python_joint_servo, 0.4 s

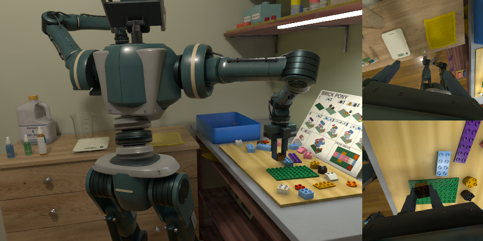R joints 82 115 -111 126 -104 66 -21, 203 -473 75, -1 1 -100, 57 -82 -1, 30. L joints -20 134 40 108 132 -88 41, 380 260 402, 0 0 -100, 0 -100 0, 110. Torso joints 448. Base. Camera -897 -471 465, 92 32 -23, 32 -95 -4
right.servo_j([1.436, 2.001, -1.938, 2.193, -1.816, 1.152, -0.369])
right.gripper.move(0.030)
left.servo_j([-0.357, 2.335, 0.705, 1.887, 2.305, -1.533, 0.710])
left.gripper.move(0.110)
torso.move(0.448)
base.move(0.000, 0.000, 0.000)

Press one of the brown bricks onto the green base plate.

right.servo_j([1.405, 2.076, -1.995, 2.121, -1.821, 1.056, -0.353])
right.gripper.move(0.000)
